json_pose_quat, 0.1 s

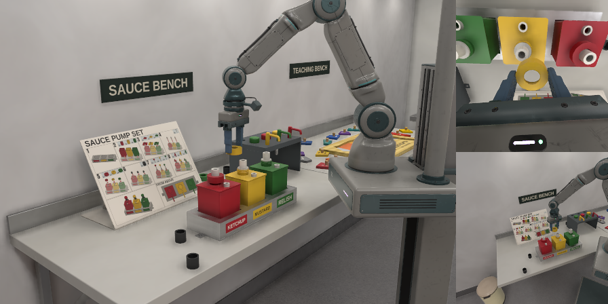R 507 11 230, 1 0 -100, 56 83 0, 50. Base. Camera 508 1374 564, 1 -97 -25, -100 -1 -1
{"arm": {"position": [0.507, 0.011, 0.230], "rotation": [0.005, 0.291, 0.957, 0.000], "gripper": 0.050}, "base": [0.000, 0.000, 0.000]}

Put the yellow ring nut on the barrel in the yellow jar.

{"arm": {"position": [0.480, 0.010, 0.222], "rotation": [0.001, 0.266, 0.964, -0.001], "gripper": 0.044}}
